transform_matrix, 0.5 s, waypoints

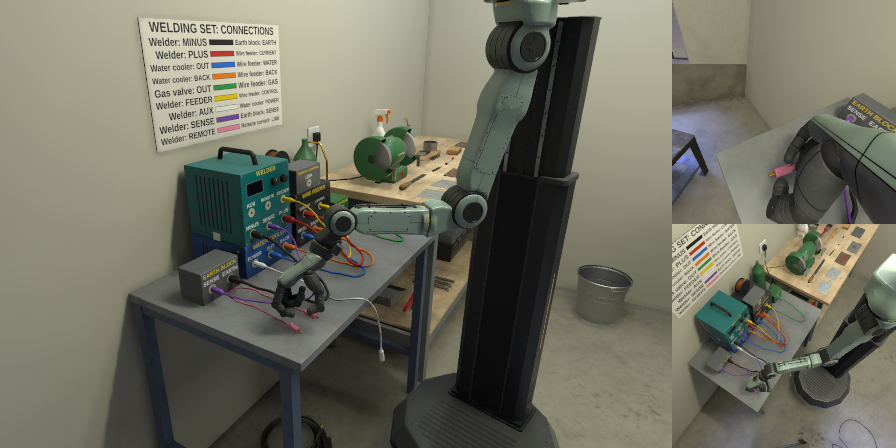R 576 -257 843, 12 26 -96, 69 -72 -11, 16, tips 22 30 128, 24 78 130, 8 53 89, -14 48 79. Base. Camera 1244 469 1480, -69 -63 -37, -67 74 0
matrix: 0.715 0.688 0.125 0.576 0.646 -0.718 0.261 -0.257 0.269 -0.106 -0.957 0.843; gripper: 0.016; thumb: 0.022 0.030 0.128; index: 0.024 0.078 0.130; middle: 0.008 0.053 0.089; ring: -0.014 0.048 0.079
base: 0.000 0.000 0.000

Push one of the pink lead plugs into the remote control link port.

matrix: 0.277 0.958 0.078 0.584 0.876 -0.285 0.390 -0.273 0.395 -0.040 -0.918 0.841; gripper: 0.014; thumb: 0.022 0.032 0.129; index: 0.023 0.080 0.130; middle: 0.008 0.053 0.090
